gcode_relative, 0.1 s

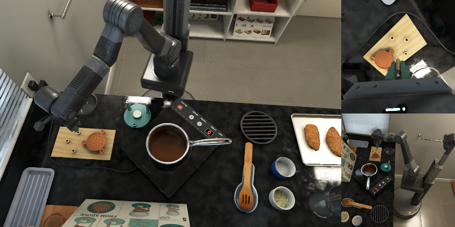R 588 -268 132, 1 0 -100, -42 -91 0, 13. Base. Camera 868 199 1010, -45 -9 -89, -24 97 3

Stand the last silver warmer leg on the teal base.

G91 G1 X-13.4 Y23.5 Z3.3 A0.0 B0.0 C0.0 S0.1
